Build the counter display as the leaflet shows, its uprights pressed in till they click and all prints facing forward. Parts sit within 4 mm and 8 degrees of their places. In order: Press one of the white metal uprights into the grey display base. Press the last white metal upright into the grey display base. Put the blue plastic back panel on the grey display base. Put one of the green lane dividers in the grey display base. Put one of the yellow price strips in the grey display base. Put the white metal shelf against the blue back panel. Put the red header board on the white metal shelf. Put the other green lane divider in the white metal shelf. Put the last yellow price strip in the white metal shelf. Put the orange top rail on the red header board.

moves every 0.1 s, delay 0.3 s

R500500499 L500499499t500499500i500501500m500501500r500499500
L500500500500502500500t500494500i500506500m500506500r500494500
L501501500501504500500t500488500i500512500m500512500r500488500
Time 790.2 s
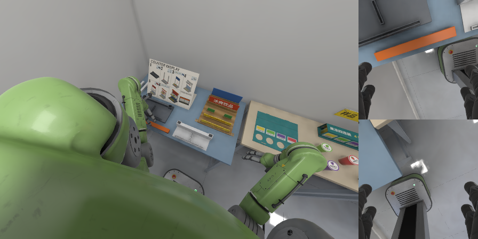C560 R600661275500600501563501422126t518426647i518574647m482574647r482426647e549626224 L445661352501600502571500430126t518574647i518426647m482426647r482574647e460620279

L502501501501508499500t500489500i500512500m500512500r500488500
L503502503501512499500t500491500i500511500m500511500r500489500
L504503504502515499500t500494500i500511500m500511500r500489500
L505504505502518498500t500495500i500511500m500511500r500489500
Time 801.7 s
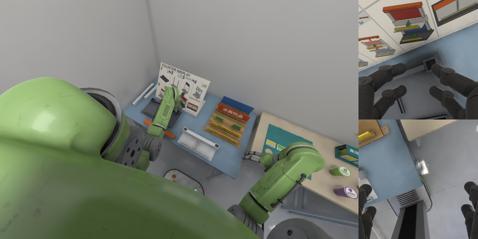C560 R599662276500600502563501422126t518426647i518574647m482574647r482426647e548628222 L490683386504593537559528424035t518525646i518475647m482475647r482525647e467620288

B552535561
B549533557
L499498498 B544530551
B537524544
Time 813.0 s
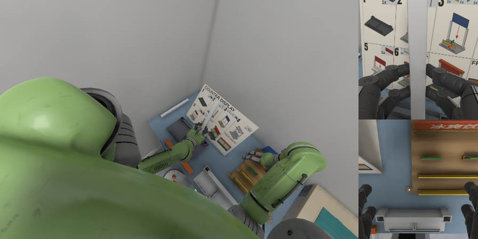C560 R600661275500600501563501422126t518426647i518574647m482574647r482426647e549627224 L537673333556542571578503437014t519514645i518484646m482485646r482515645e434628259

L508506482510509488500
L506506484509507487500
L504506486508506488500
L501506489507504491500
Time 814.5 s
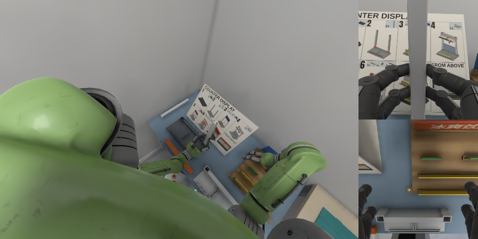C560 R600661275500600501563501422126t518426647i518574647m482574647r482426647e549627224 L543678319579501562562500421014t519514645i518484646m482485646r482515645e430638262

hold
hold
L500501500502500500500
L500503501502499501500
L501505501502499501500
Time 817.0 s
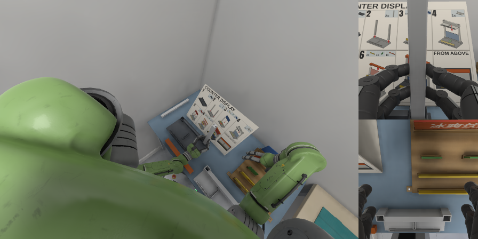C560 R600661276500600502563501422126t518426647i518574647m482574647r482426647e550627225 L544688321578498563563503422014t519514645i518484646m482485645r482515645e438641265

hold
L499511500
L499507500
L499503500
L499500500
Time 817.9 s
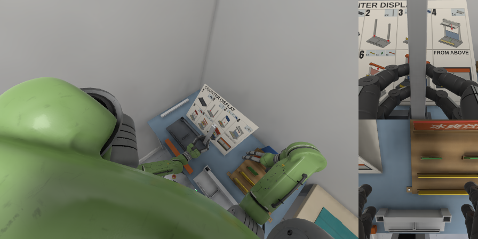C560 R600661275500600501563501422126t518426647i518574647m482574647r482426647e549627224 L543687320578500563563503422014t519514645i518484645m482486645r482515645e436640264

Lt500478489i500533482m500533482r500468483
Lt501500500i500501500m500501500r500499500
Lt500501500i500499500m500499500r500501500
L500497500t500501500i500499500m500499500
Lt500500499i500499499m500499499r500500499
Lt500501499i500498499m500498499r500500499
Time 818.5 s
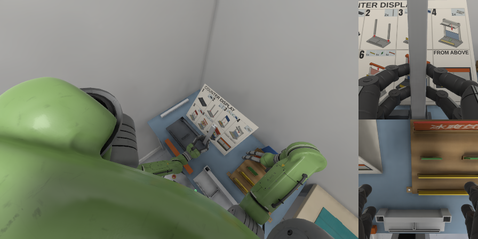C560 R600661275500600501563501422126t518426647i518574647m482574647r482426647e549627224 L543687320578500563563503422016t519515646i518484646m482485646r482516646e435640264

Lt500509500i500491500m500490500r500508500
Lt500518501i500485501m500483501r500516501
Lt500520501i500482501m500481501r500521501
Lt500518501i500482501m500482501r500519501
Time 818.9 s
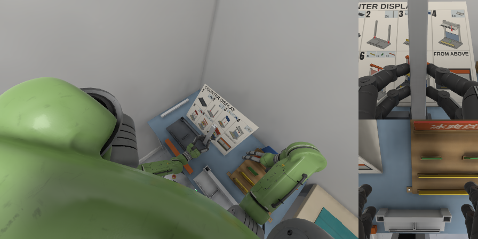C560 R600661275500600501563501422126t518426647i518574647m482574647r482426647e549627224 L543686320578500563563503422021t519518645i518481646m482482646r482519645e435640264

Li500488500m500488500
hold
Lr500502500
hold
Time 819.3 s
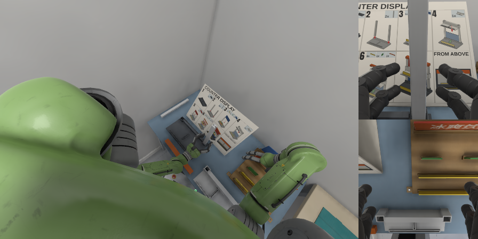C560 R600661275500600501563501422126t518426647i518574647m482574647r482426647e549627224 L543686320578500563563503422059t519538646i518463647m482463647r482538647e435640263

L497500497
L491500493
L480500491499500502500
L466500492497498503500
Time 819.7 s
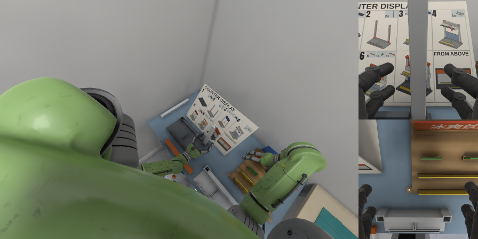C560 R600661275500600501563501422126t518426647i518574647m482574647r482426647e549627224 L543686320578500563563503422071t519544647i518457647m482457647r482543647e435640263

L456500498495496505500
L450500507493495508500
L457497515494495512500
L471494521496494515500
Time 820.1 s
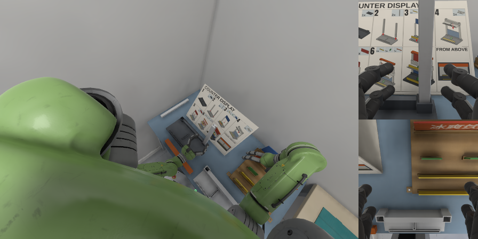C560 R600661275500600501563501422126t518426647i518574647m482574647r482426647e549627224 L532687317577504564564503423071t519544647i518457647m482457647r482543647e428637263

L490488529500495517500e527494458
L507483539505498518500e532504482
L517478546508500517500e532513502
L522475547509502516500e529517514
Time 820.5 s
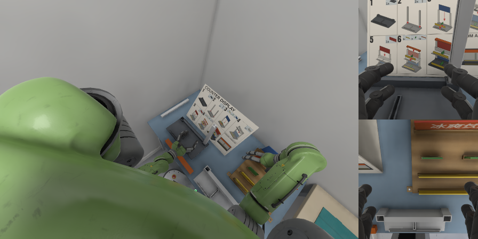C560 R600661275500600501563501422126t518426647i518574647m482574647r482426647e550627224 L518685324569523569569510428071t519544647i518457647m482457647r482543647e424629243

L522472545510503515500
L522470543510503515500
L520468542509503515500
L516466542508503516500
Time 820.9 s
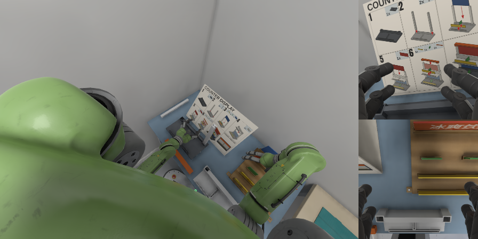C560 R600661275500600502563501422126t518426647i518574647m482574647r482426647e549627224 L524677343563530572563535430071t519544647i518457647m482457647r482543647e436634241

L510467540507504518500
L503470537505504519500
L494475534502503519500
L485482529499503519500
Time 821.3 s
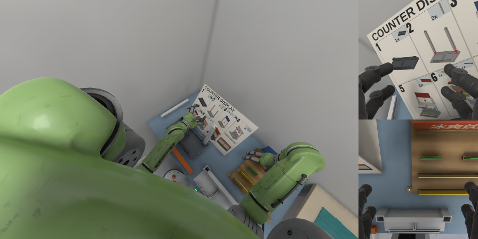C560 R600661275500600501563501422126t518426647i518574647m482574647r482426647e549627224 L532663361559535573549557433071t519544647i518457647m482457647r482543647e448640252

L476490524496503518500
L468498518492502517500
L463506513489501516500
L459513509487500515500
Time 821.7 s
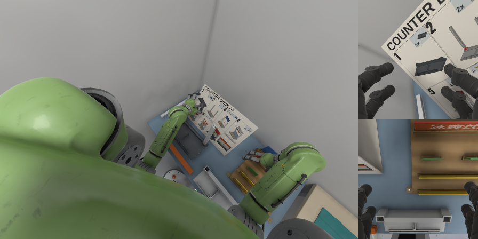C560 R600661275500600501563501422126t518426647i518574647m482574647r482426647e549627224 L528654375552549570527568432071t519544647i518457647m482457647r482543647e458641264

L457519506486498513500
L459524504484495511500
L461528502483493509500
L464529502483492507500
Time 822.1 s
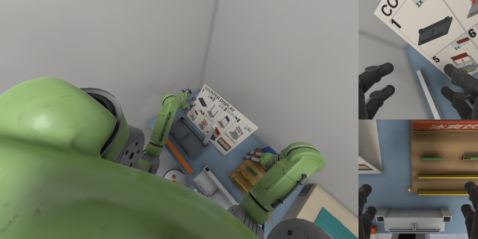C560 R600661275500600501563501422126t518426647i518574647m482574647r482426647e549627224 L512659380540569560512561422071t519544647i518457647m482457647r482543647e463640273

L468530502484490506500
L474529503485489505500
L478528504485488504500
L482528505486487504500
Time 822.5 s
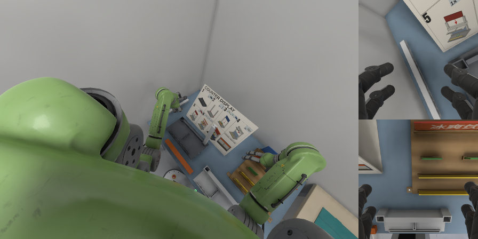C560 R600661275500600501563501422126t518426647i518574647m482574647r482426647e549627224 L496671381526586544514542410071t519544647i518457647m482457647r482543647e464639280

L485527505487486504500
L488526505488485504500
L491523507489485504500
L494521508490484505500e506496527
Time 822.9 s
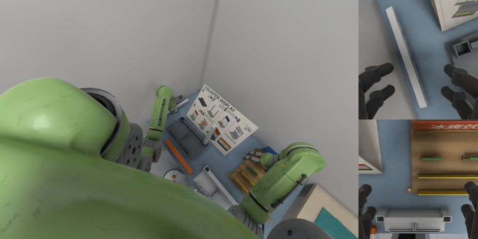C560 R600661275500600501563501422126t518426647i518574647m482574647r482426647e549627223 L487684383514595528529523407071t519544647i518457647m482457647r482543647e465637289

L497519507491485505500
L498517506492486505500
L498512505493489504500
L499509504496492502500
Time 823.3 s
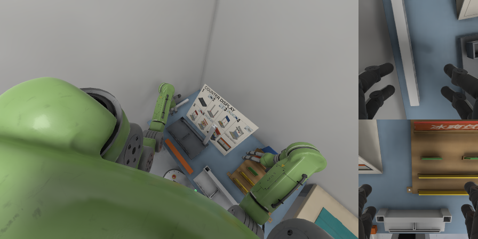C560 R600661275500600501563501422126t518426647i518574647m482574647r482426647e549627223 L483693386503599514549511413071t519544647i518457647m482457647r482543647e467634300

L500505502498496501500
hold
hold
hold
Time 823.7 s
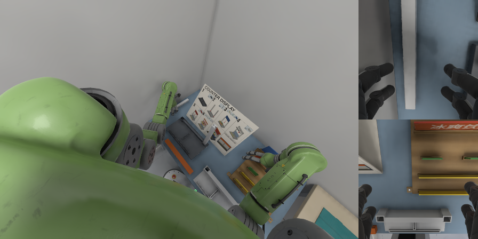C560 R599660275500600501563501422126t518426647i518574647m482574647r482426647e549627223 L482699388497600505560506421071t519544647i518457647m482457647r482543647e469632308

hold
L499504497500499500500
L498509496
L498515496
L499518498
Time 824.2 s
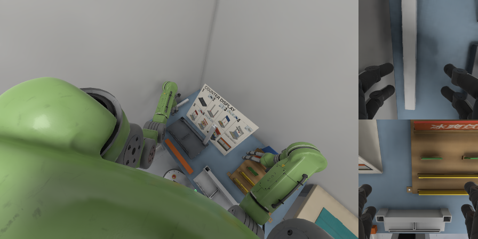C560 R600660275500600501563501422126t518426647i518574647m482574647r482426647e549627223 L482699388496600505561506421071t519544647i518457647m482457647r482543647e470631309

L499517498
L500512499
L500506499
hold
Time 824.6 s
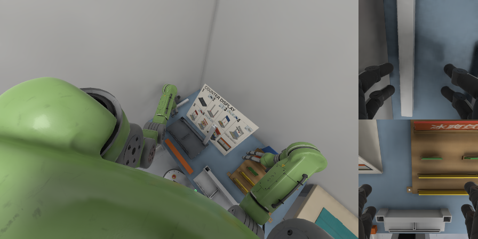C560 R600660275500600501563501422126t518426647i518574647m482574647r482426647e549627223 L482705387496600504561506421071t519544647i518457647m482457647r482543647e469632309

hold
Lt500495500i500505500m500505500r500495500
hold
Lt500495500i500505500m500505500r500495500
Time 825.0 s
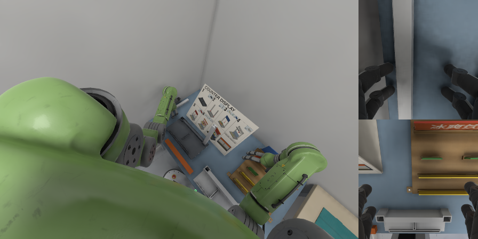C560 R600660275500600501563501422126t518426647i518574647m482574647r482426647e549627223 L482708387496600505561506421071t519544647i518457647m482457647r482543647e469632309

Lt500495500i500505500m500505500r500495500
Lt500495500i500505500m500505500r500495500
Lt500495500i500505500m500505500r500495500
Lt500495500i500505500m500505500r500495500
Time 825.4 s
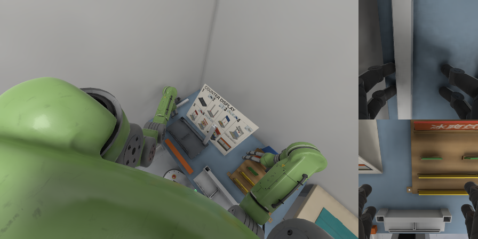C560 R600660275500600501563501422126t518426647i518574647m482574647r482426647e549627223 L482708387496600504561506421061t519539647i518461647m482461647r482540647e469632309

Lt500494500i500505500m500505500r500495500
Lt500494500i500505500m500505500r500495500
Lt500494500i500500499m500505500r500495500
Lt500494500i500499500m500505500r500495500
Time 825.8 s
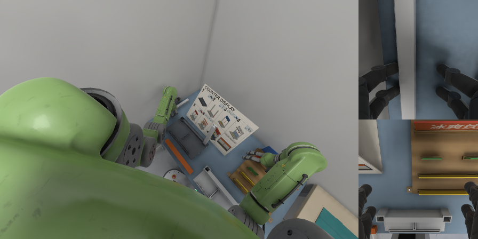C560 R600660275500600501563501422126t518426647i518574647m482574647r482426647e549627223 L482708387496600505561506421050t519532647i518466647m482467647r482534647e469632309

Lt500494500m500506500r500495500
Lt500494500m500506500r500495500
Lt500494500m500501500r500495500
Lt500494500r500495500
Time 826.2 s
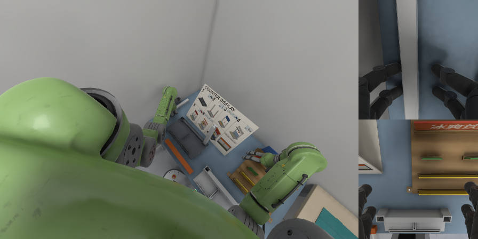C560 R600660275500600501563501422126t518426647i518574647m482574647r482426647e549627223 L482708387496600505561506421041t519524647i518467646m482472647r482529647e469632309

Lt500494500r500495500
Lt500494500r500495500
Lt500494500r500495500
Lt500494500r500495500
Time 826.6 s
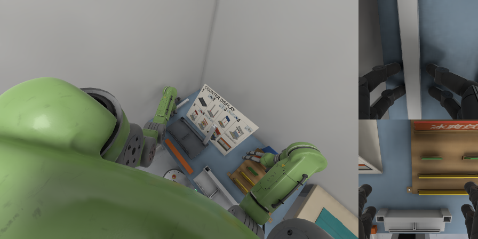C560 R600660275500600501563501422126t518426647i518574647m482574647r482426647e549627223 L482708387496600505561506421034t519517647i518467647m482474647r482523647e469632309

Lt500494500r500495500
Lt500494500r500495500
Lt500499500r500495500
Lr500495500
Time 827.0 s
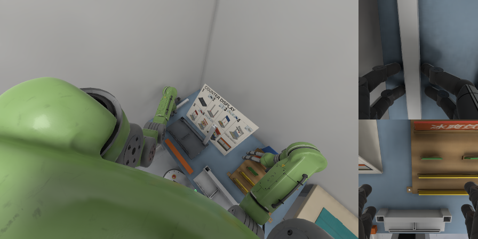C560 R600660275500600501563501422126t518426647i518574647m482574647r482426647e549627223 L482708387496600505561506421027t519509647i518467647m482474647r482517647e469632309

Lr500495500
Lr500495500
Lr500495500
Lr500497500
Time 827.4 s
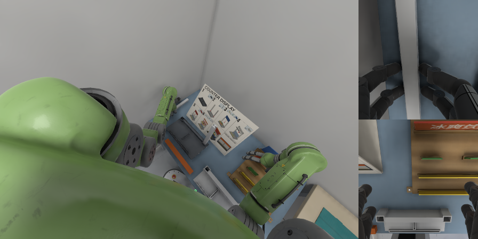C560 R600660275500600501563501422126t518426647i518574647m482574647r482426647e549627223 L482708387496600505561506421025t519508647i518467647m482473647r482511647e469632309

Lt500482491i500526493m500526491r500477487
Lt500468477i500549476m500548473r500458466
Lt500461466i500558460m500559454r500450446
Lt499463468i500556461m500558456r500451450
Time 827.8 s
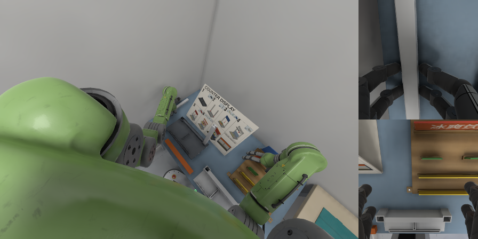C560 R600660275500600501563501422126t518426647i518574647m482574647r482426647e549627223 L482708387496600505561506421024t519507647i518468647m482473647r482508647e469632309

Lt499465470r500452452
Lm500557457
Lr500453453
hold
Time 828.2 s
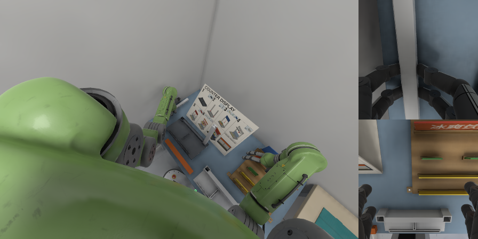C560 R600660275500600501563501422126t518426647i518574647m482574647r482426647e549627223 L482709387496600504561506421014t519502644i518472645m482475646r482504644e469632309

hold
L500492499
L500485499501500499500
L501482498503500496500
L503482497506500492500
L504483496509501488500
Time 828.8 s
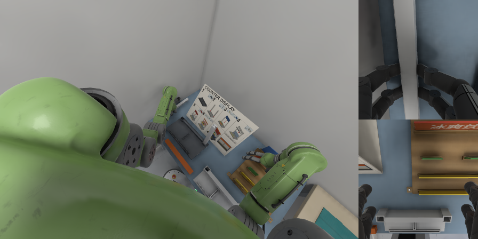C560 R600660275500600501563501422126t518426647i518574647m482574647r482426647e549627223 L482707387496600505561506421014t519502644i518473645m482475646r482504644e469632309

L504485496511502486500
L505487496512502485500
L505487496512502485500
L506487496511503485500
